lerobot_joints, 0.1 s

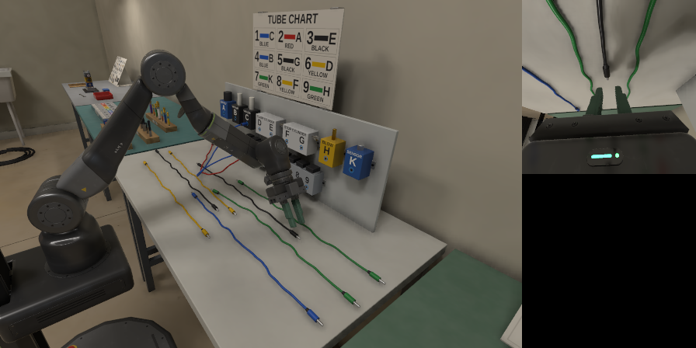R joints 15 50 78 -45 52 104, 607 -322 915, -1 -57 -82, 100 -1 0, 22. Torso joints 428. Base. Camera 106 -821 1422, 53 72 -45, 81 -59 1
{"j1.pos": 14.9, "j2.pos": 49.8, "j3.pos": 78.0, "j4.pos": -44.6, "j5.pos": 52.0, "j6.pos": 103.8, "grip.pos": 20, "t1.pos": 427.9, "forward.pos": 0.0, "left.pos": 0.0, "turn_left.pos": 0.0}

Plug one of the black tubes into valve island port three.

{"j1.pos": 14.7, "j2.pos": 50.2, "j3.pos": 78.5, "j4.pos": -45.1, "j5.pos": 51.5, "j6.pos": 104.8, "grip.pos": 20, "t1.pos": 427.9, "forward.pos": 0.2, "left.pos": 0.0, "turn_left.pos": 0.0}
